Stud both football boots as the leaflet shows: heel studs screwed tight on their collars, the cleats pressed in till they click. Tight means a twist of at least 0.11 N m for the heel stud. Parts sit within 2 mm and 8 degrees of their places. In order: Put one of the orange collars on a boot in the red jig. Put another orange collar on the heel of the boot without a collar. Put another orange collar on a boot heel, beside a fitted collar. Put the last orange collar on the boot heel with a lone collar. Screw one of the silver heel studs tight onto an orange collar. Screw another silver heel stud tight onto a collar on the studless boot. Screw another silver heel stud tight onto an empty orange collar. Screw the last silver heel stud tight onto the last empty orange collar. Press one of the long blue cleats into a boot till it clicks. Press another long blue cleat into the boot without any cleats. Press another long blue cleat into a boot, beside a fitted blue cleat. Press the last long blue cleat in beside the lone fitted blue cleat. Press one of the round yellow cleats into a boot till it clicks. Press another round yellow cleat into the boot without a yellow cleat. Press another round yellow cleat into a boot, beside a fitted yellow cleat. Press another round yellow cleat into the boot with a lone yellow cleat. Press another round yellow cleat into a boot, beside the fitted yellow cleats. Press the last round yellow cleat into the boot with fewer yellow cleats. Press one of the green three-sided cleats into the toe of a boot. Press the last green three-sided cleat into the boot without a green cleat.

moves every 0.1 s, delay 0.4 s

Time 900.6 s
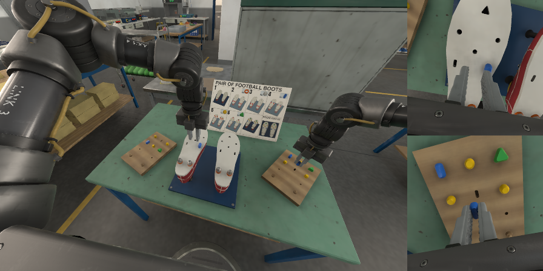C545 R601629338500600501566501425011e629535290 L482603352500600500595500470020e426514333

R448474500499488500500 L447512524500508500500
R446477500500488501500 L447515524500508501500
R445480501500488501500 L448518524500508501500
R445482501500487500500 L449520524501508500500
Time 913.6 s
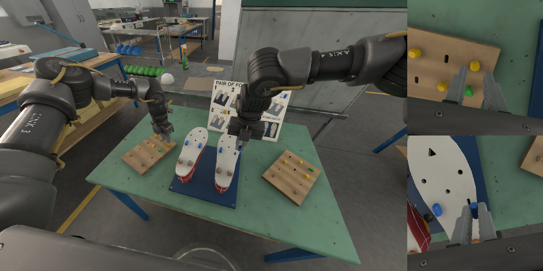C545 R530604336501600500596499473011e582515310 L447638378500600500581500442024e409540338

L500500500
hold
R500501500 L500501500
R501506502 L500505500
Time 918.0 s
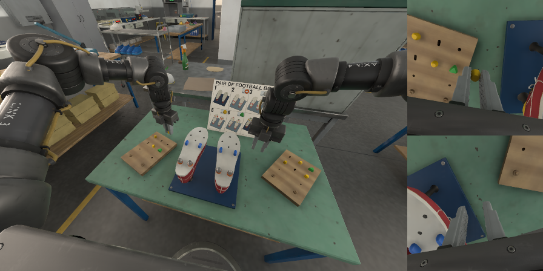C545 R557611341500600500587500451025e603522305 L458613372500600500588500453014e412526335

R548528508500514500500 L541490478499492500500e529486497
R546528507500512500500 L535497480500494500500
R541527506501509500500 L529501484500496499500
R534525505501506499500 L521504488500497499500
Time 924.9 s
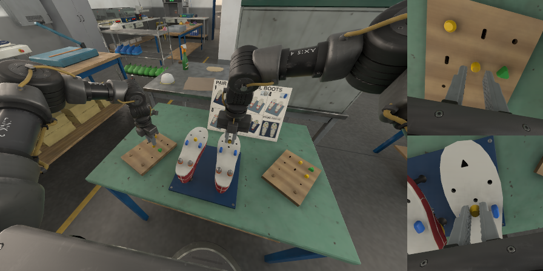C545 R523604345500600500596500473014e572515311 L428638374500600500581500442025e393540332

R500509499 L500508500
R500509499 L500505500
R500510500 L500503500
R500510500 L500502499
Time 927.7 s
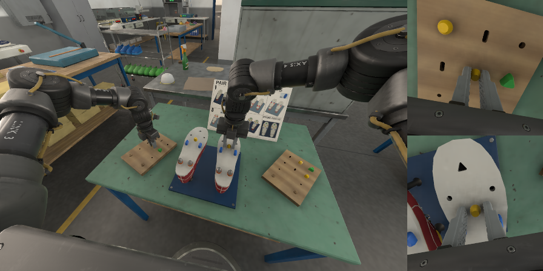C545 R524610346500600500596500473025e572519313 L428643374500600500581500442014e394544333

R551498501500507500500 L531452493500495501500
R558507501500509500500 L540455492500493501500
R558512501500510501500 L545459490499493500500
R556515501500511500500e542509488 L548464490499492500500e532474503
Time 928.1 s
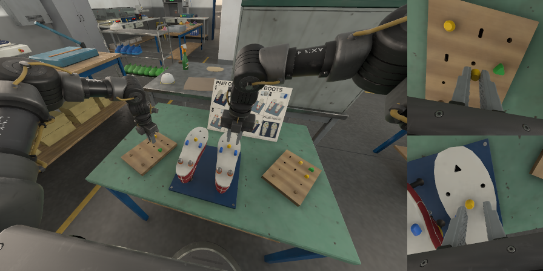C545 R531602346500600500595500470025e579514310 L431630374501600500582500442014e394536332

R555517501500512500500e539510487 L551468489499491500500e538470503
R554518501500513500500 L553473488500490500500e541475503
R556519501500513500500 L556477488500490500500e541481503
R555520501500513500500 L558483488500491500500e545483502
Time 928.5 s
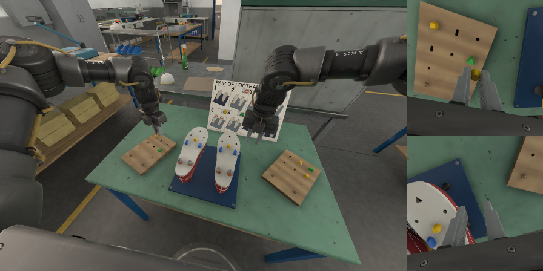C545 R552606346500600500590500457025e596517306 L447613370500600500587500450014e402526332

R553521501500512499500 L557488488500491499500e547485501
R553522501500512499500 L556492488500492499500
R552523500500511499500 L552497489500493499500
R553524501500511500500 L545501490500495500500
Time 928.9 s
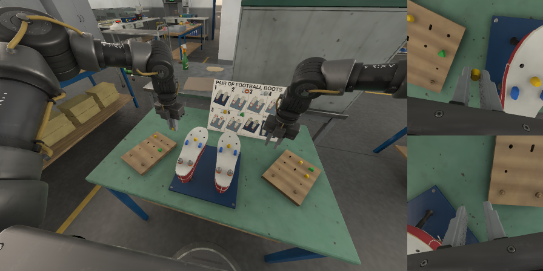C545 R573613346499600500582500443025e609522301 L468604366499600500593501462014e419517333

R551525501500510500500 L536503492500497500500
R549525501500509500500 L526503495
R543524500501506499500e518522490 L518503496500499499500
R535522500501504499500e514522493 L510502498
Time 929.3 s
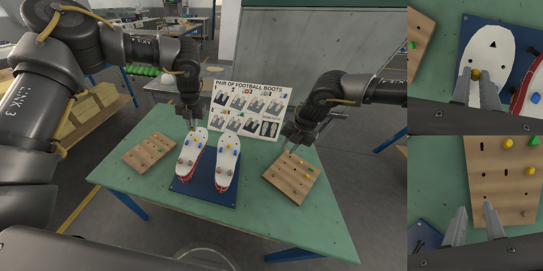C545 R594622347500600500572500431025e620529296 L489602361500600500596500471014e436516334

R528520500e509518496 L505501499
R519517501500501500500
R512513500
R505508500
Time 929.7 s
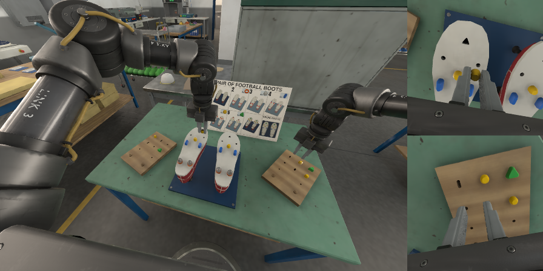C545 R611631347500600500565500424025e627537292 L497603360500600500596500473014e442517334

R502504500
L500500499
hold
hold
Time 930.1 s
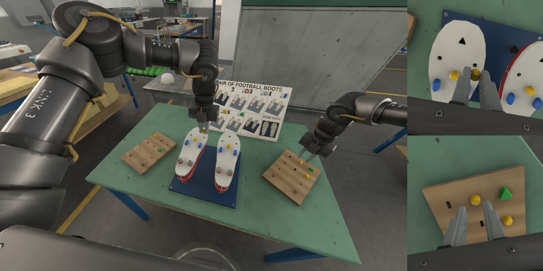C545 R617637347500600500565500424025e628541292 L497603360500600500596500473014e443517334

R500505500 L500505500
R500510500 L500510500
R500513500 L500514500
R500513500 L500513500
R499510500 L500511500
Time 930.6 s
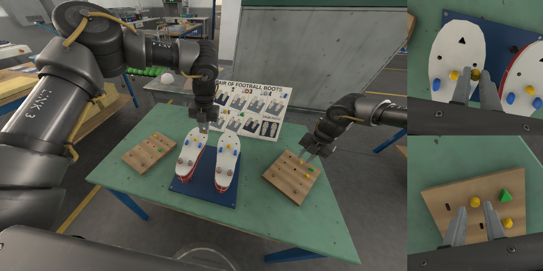C545 R617637347500600500565500424025e628542292 L497604359500600500596500473014e443517334

R499508499 L499509499
R500505500e501508500 L499509500
R500503500e502509499 L499510500
L500510500
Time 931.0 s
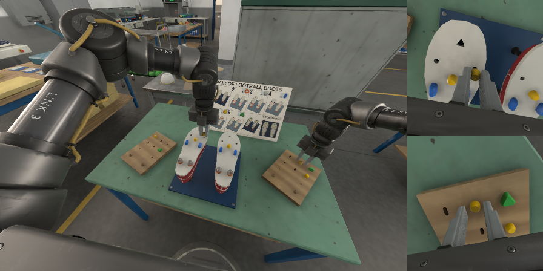C545 R617642347500600500565500424025e628545293 L497608359500600500596500473014e443521335

R500501500 L500512500
L500512500
R500501501
L500508500
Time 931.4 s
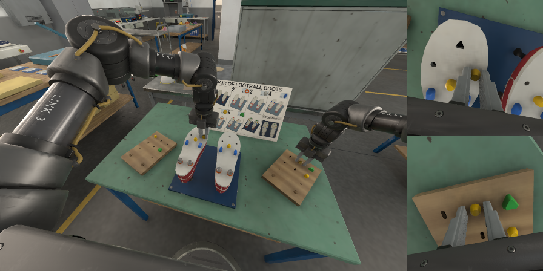C545 R617644347500600500565500424025e628547293 L497611360500600500596500473014e443522336

L500504500
L500501500
L500498500
hold
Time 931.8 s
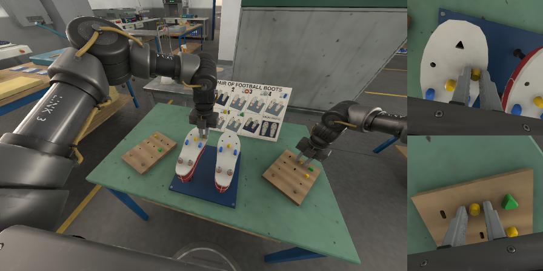C545 R617644347500600500565500424025e628547294 L497611360501600501596500473014e443522337

hold
R500500500500500500475 L500498500500500500511
hold
hold
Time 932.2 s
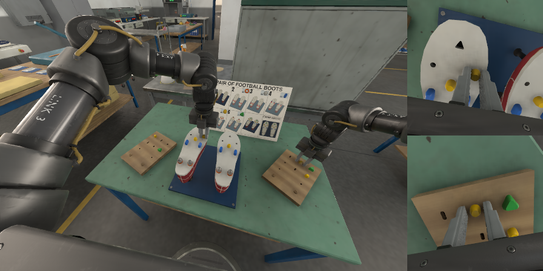C545 R617644347500600500565500424025e628547293 L497611359500600500596500473014e443522336

hold
hold
hold
R500499500 L500499500
R500493499 L500494499
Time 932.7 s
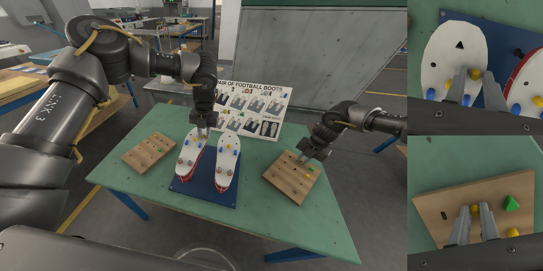C545 R617644347500600500565500424014e628547293 L497610360500600500596500473025e443522336

R499486499 L499487500
R498475500 L496479501
R494466500 L490474504500501500500
R483459501500498500500 L477479510500503500500e484482494
R472458502500496500500 L462488517500504500500
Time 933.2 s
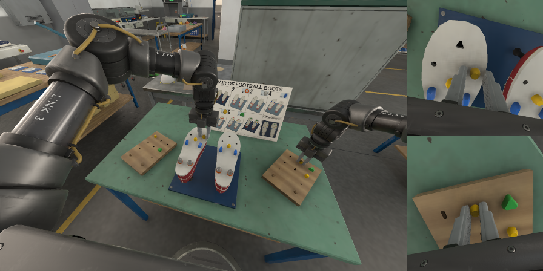C545 R617642347500600500565500424014e628546292 L497609359500600500596500473025e443520335

R461460503500494500500 L453499521500505500500
R455464503499493500500e480472510 L451506523500506500500
R452469503499491500500e475471513 L453511522500507500500
R451472503499490500500e473472513 L454514522500507500500
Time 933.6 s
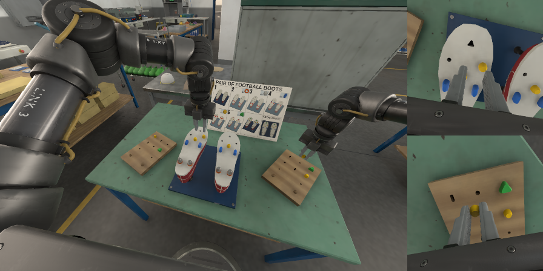C545 R611628347500600501567501425014e627538292 L489601363500600500595500470025e437515334

R449475503500490500500 L455516521500507500500
R449478503500490500500 L455517520500507500500
R447480504500489500500e467480514 L455518520500508501500
R446482504500488501500e462477514 L456520521501508501500
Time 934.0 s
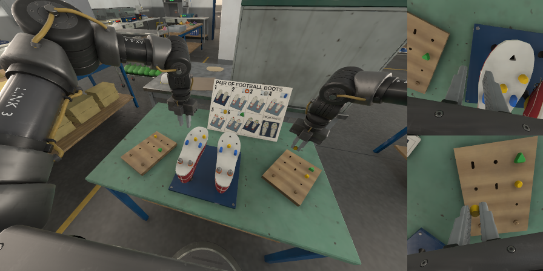C545 R593615348500600500574500433014e619527296 L471604372500600500592500462025e425516334

R445485504500488500500 L457522520501507500500e478520503
R446487503500489500500 L457523519500507500500e479524504
R444489504500489500500 L459525519500506500500e481528504
R444491504500489501500 L460528519500506500500e486526504
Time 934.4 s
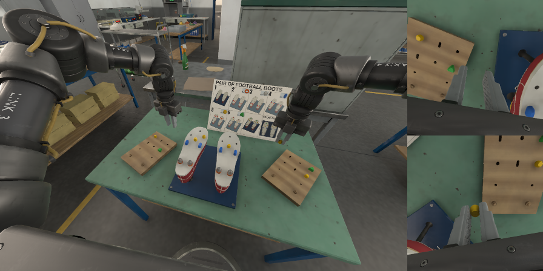C545 R573607350500600500583500445014e607519301 L454611380500600500588500452025e417521334

R444495503500489501500 L463530517501505500500e488527504
R445496503500490500500 L467529515501504500500e491527504
R445499503500491500500 L474529512501503501500e495527504
R448500504500493500500 L480527509
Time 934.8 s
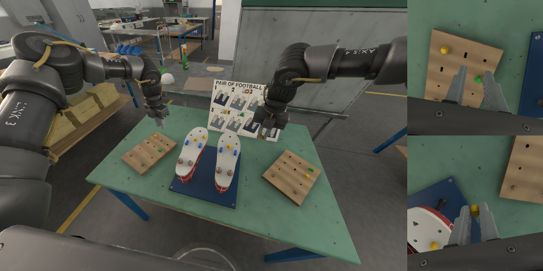C545 R552603351500600500591500458014e591515307 L438621387500600499584499445025e410531336

R456503503500495500500 L489522505
R464503502500496501500 L495516503500500500500
R473503501 L499509501e499510501
R481502501 L500505500e499511501
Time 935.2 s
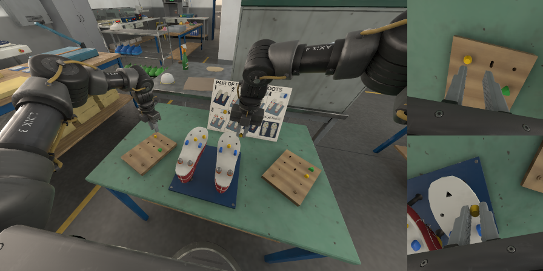C545 R531602353500600500595500469014e574515311 L428632392500600500581500441025e408541338

R488502501500499500500 L500502500e497506500
R493501501
hold
hold
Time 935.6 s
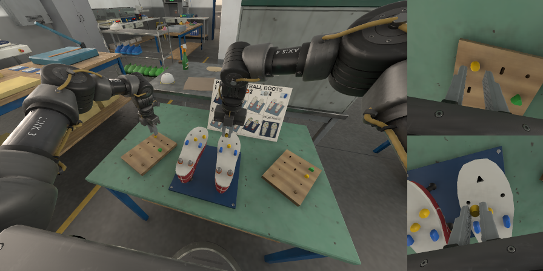C545 R519603354500600500596500473014e564517313 L426637393500600500581500441025e407545338

hold
hold
R500505500 L500505499
R500510500 L500510499
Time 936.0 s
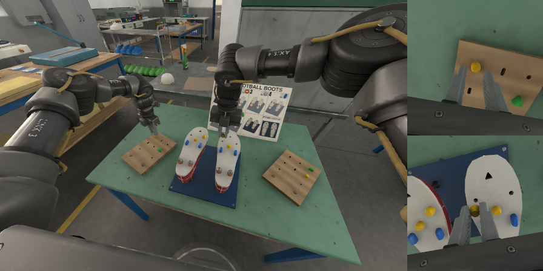C545 R518604354500600500596500473014e562518313 L426638393500600500581500441025e407546338

R500514500 L500514499
R500513500 L501513501
R500511500 L500511500
R501509500 L500508500
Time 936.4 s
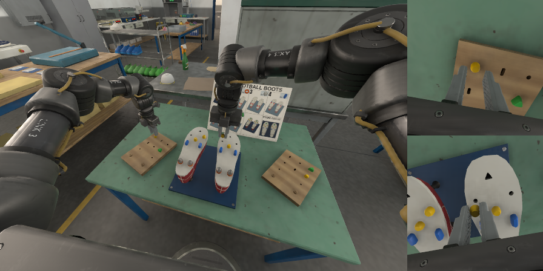C545 R518606354500600500596500473014e562519314 L426639393500600500581500441025e407547338

R501509500 L500505500
R500509499
R500510499 L500501500
R500512500 L500501500
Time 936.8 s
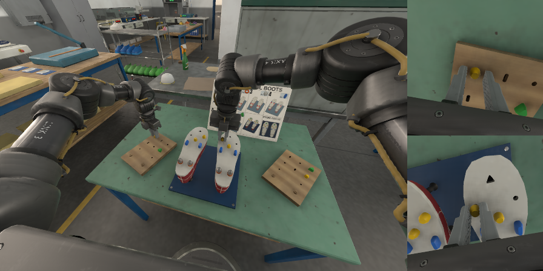C545 R518610354500600500596500473014e562522315 L426644393500600500581500441025e408550339

R500512500
hold
R500508500
R500503500
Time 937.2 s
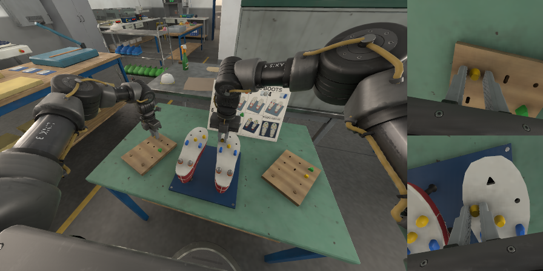C545 R518612355500600501596500473014e563523316 L426644393500600500581500441025e408551339

R500501500
R500498500500500500500
hold
hold
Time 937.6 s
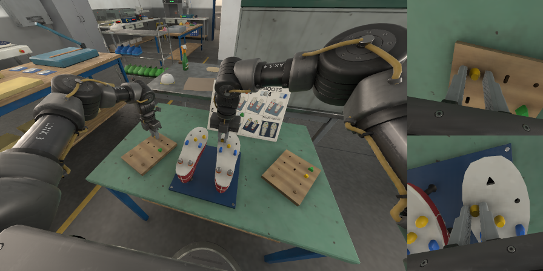C545 R518612354500600500596500473014e563523316 L426645393500600500581500441025e408551339

R500498500500500500511 L500499500500500500475
hold
hold
hold
hold
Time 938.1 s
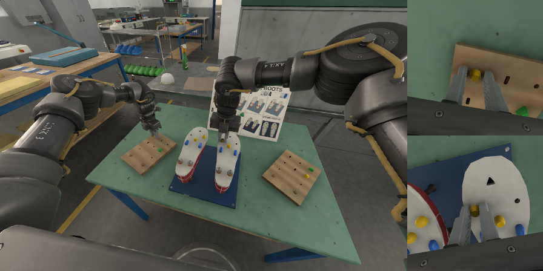C545 R518612354500600500596500473014e563523315 L426645393500600500581500441025e408550339

hold
R500499499
R500493499 L500494499
R501486499 L501487499
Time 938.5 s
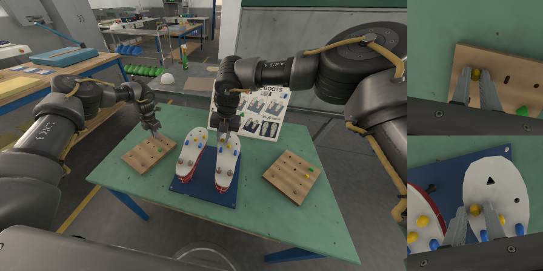C545 R518611354500600500596500473025e563523315 L426644393500600500581500441014e408550339

R509479498500501500500 L502475499
R520478494500503500500 L504467498
R537485490500505500500 L513460493500498500500
R551495487500507500500e550491490 L524459487500496500500
R559504485500508500500e557497488 L533461483500495500500
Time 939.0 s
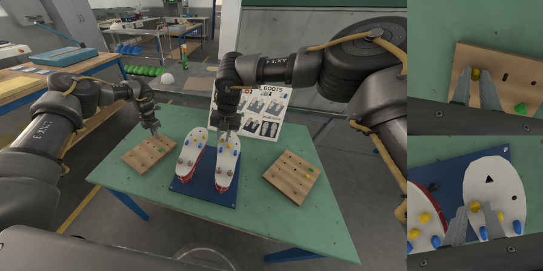C545 R519607354500600500596500473025e564520314 L427640393500600500581500441014e407547338

R561508484500510500500e557501486 L538464481499493500500e508473497
R560511484500511500500e556505485 L540468479499492500500e513472497
R558512485500512500500 L541471478499491500500e515475498
R558514484499512500500 L542474478500490500500e517475497
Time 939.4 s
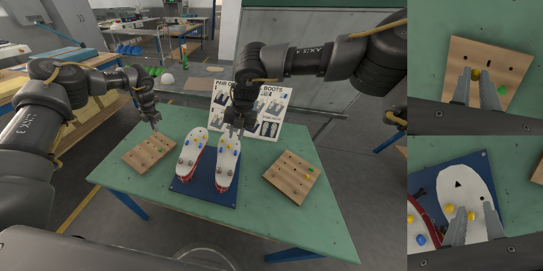C545 R535603349500600500594500465025e581516310 L434625389500600501583500445014e406538337

R558515484499512500500 L544476478500490500500e520478498
R557516485500512500500 L545478477500490500500e523477497
R557517485500513500500 L546480476499491500500e525478497
R557519485500513499500 L544483477499492500500e526483498
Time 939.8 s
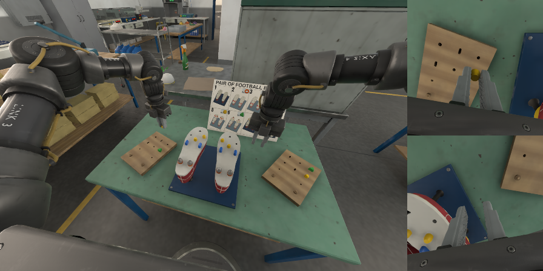C545 R558608343500600500587500451025e602518304 L450613381500600500589500455014e411527336

R557520485500512499500 L543486478499493499500e525488499
R555522485500511500500 L537492481500494499500e524487497
R554524486500510500500 L532495484500496500500e522489497
R550526487500508500500 L523499487500498500500e517495499
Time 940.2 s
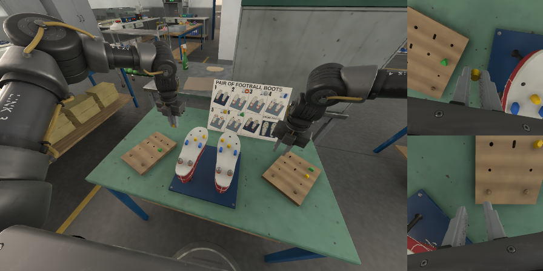C545 R580615337500600500578500437025e619523295 L467606372500600500594500467014e421519335

R546528488500507499500 L517501491e511499500
R537528490500505499500 L509502495
R528526493500503500500 L505501498
R518522495 L502501499
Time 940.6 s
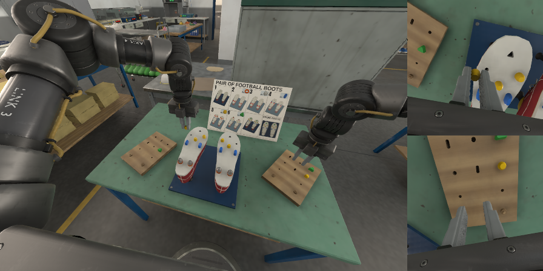C545 R601624332500600500569500427025e632530285 L479603365500600500596500472014e429516334

R511518497e507518496
R504512499e505516498
R501507500
R500502500
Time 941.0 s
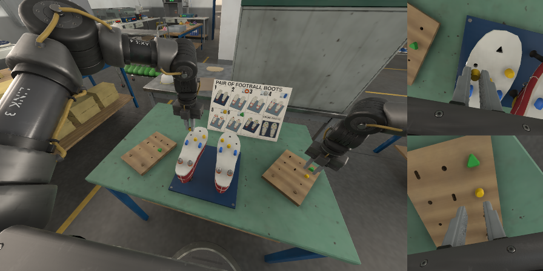C545 R613634329499600500565500424025e637537280 L482604364500600500596500472014e431516334

hold
hold
hold
R500505500 L500505500
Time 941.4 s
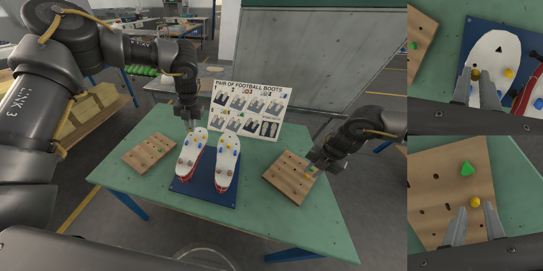C545 R614638328500600500565500424025e639541279 L482604364500600500596500472014e431516334

R499510500 L500510499500499500500
R499514500 L500513499
R500513500 L500513500
R500510500 L500511500
R500508499 L500509500
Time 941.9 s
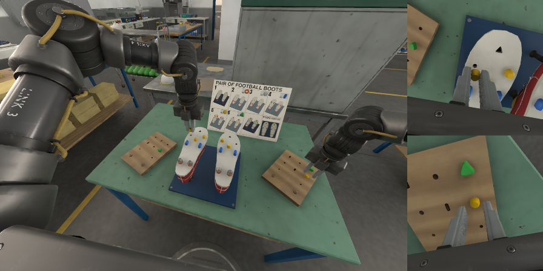C545 R614639328500600500565500424025e639542280 L482606364500600500596500473014e431517335

R500505500 L499509500
R500503500 L499510500
L500510500
L500512499
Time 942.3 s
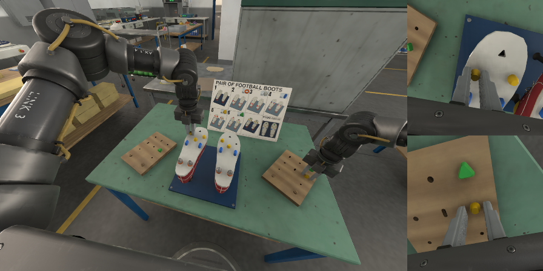C545 R614644328500600500565500424025e638545280 L483610364500600500596500473014e431520336

hold
hold
L500508499
R500501501 L500503499
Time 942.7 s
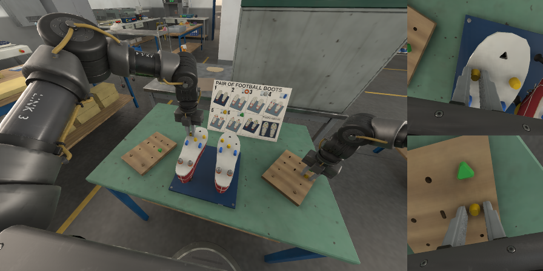C545 R614644329500600500565500424025e639546281 L483612364500600501596500473014e431521337

L500500499
L500498499
hold
hold
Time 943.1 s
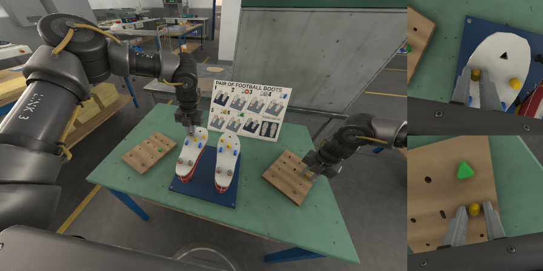C545 R614645328500600500565500424025e638546281 L482612364500600501596500473014e431521336

R500499500500501500475 L500498499500500500515
R500500500
hold
hold
R500499499 L500499500
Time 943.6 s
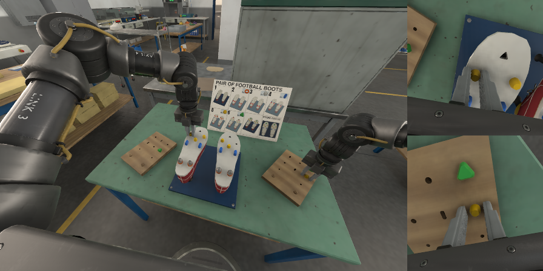C545 R614645328500600500565500424025e639546280 L482612364500600500596500473014e431521336

R500493500 L500495500
R499485500 L499489500
R497474501 L498480500
R492466501500499499500 L495476500
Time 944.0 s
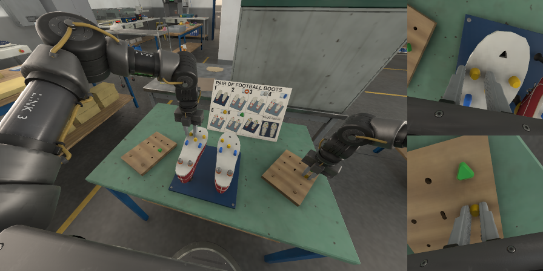C545 R614645328500600500564500423014e638546281 L482611364500600500596500473029e431521336

R479461505500497499500e491476506 L482482501500499500500
R466461509500494500500e483473514 L468495502500497500500
R455464512499492500500 L459510503499496500500
R450468513499490500500 L459519504499496500500
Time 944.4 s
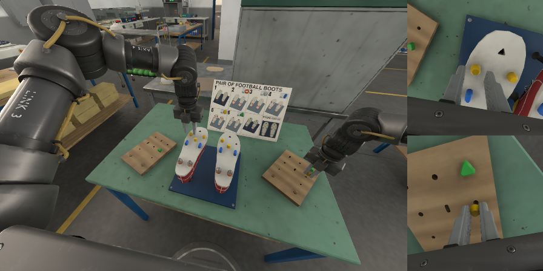C545 R613636329500600500565500424014e638541279 L482605364500600500596500473029e430517334

R448472513500488500500 L462524503500496500500
R449475513500487500500 L464525502500495500500
R448477512500486501500e464480525 L465527502500495500500e473515499
R446478513500486500500e459473523 L465528502500495500500
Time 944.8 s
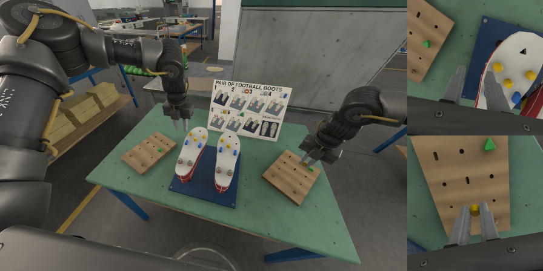C545 R598622333500600500572500430014e631531286 L469606365500600500597500477029e419518334

R445479514500486500500e455473522 L466530503500495500500
R445481514500486500500e454480522 L467531502500495500500
R445484514500486501500e455487521 L471531502500496500500
R445485514500487501500 L474530501
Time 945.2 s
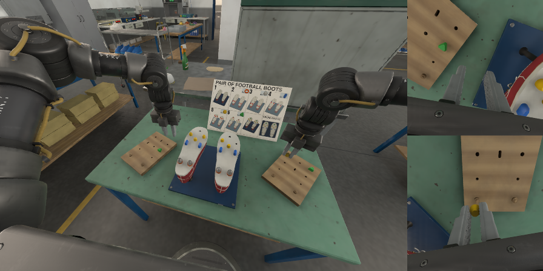C545 R578612338500600500583500444014e617523296 L455616366500600500599500484029e408523333

R447488514500488500500 L479527502501499500500
R448490513500490500500 L482524501
R454495511500492500500 L489518501
R461498509500494501500 L494514500e496513501
